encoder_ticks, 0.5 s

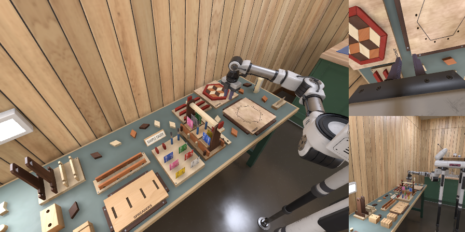R joints 64 89 -84 94 -91 97 120, 756 -162 118, -1 0 -100, -100 0 1, 30. Torso joints 675. Base. Camera 258 570 809, 58 -37 -72, -57 -82 -4
2775,3056,1097,3114,1014,3152,3411,30,675,0,0,2048

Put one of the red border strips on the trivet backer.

2576,3044,1079,2993,990,3127,3487,30,674,0,0,2048
